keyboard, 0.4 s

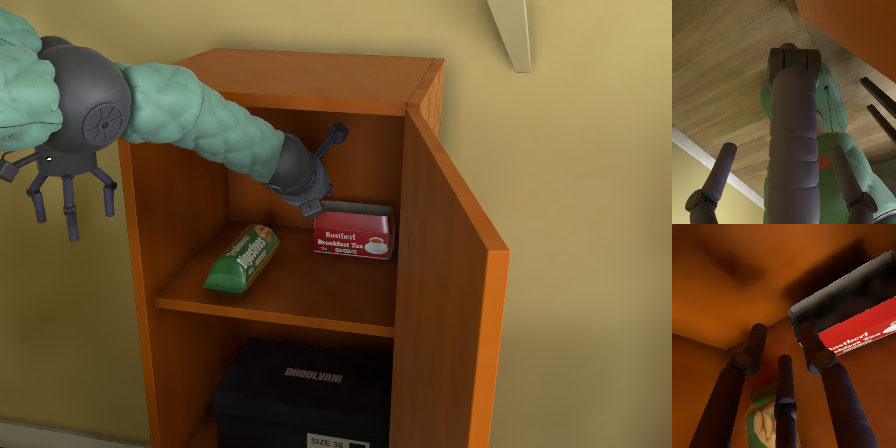R -33 397 1125, 16 47 87, 98 3 -20, 34. L -392 409 985, 0 100 0, 97 0 -22, 102. Camera 521, 0 38 93, 100 -1 0

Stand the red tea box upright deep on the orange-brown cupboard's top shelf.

R> d5 f31 w37
